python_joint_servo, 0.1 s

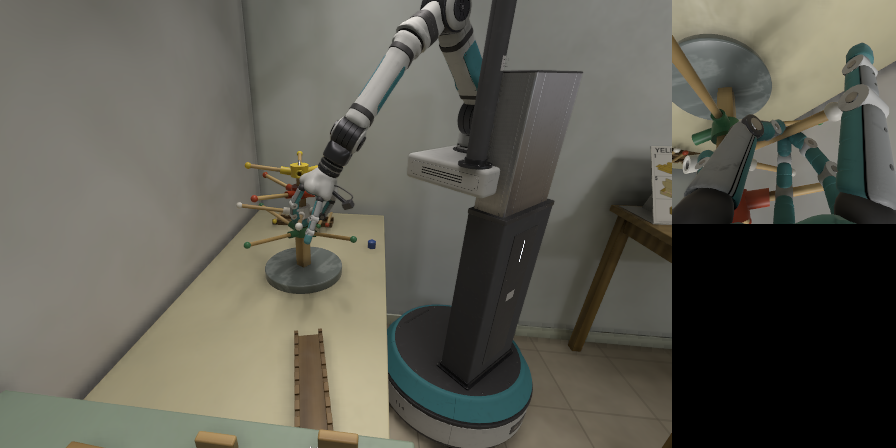R joints -89 35 105 -46 21 76, 140 633 234, 27 41 -87, 54 69 49, 7, tips 0 -11 146, 100 -33 140, 7 10 146, -6 9 146, -100 -33 140. Torso joints 700. Base. Camera -560 1009 576, 75 -52 -41, -57 -82 0
arm.servo_j([-1.545, 0.604, 1.827, -0.802, 0.364, 1.334])
arm.gripper.move(0.007)
arm.move_thumb(0.000, -0.011, 0.146)
arm.move_index(0.100, -0.033, 0.140)
arm.move_middle(0.007, 0.010, 0.146)
arm.move_ring(-0.006, 0.009, 0.146)
arm.move_little(-0.100, -0.033, 0.140)
torso.move(0.700)
base.move(0.000, 0.000, 0.000)

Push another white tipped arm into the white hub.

arm.servo_j([-1.550, 0.606, 1.821, -0.797, 0.373, 1.332])
arm.gripper.move(0.020)
arm.move_thumb(0.000, 0.018, 0.123)
arm.move_index(0.099, -0.032, 0.141)
arm.move_middle(-0.005, -0.017, 0.124)
arm.move_ring(0.005, -0.018, 0.124)
